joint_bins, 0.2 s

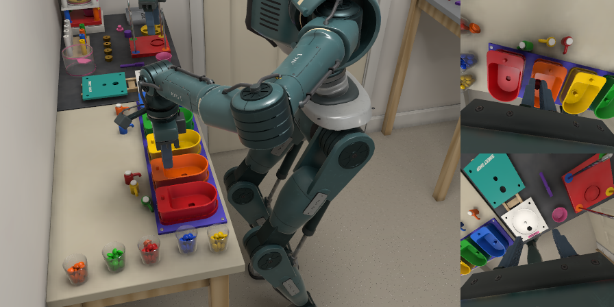R joints 101 80 -103 123 -90 87 -120, 355 -341 169, 0 0 -100, -30 -95 0, 60. L joints 86 50 -102 116 81 -78 67, 394 191 92, 0 0 -100, 0 -100 0, 11. Torso joints 409. Base. Camera 456 1056 801, -18 -76 -63, -97 23 0

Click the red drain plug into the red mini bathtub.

128 128 128 128 128 128 128 139 123 158 124 141 120 133 112 0 128 128 128 128
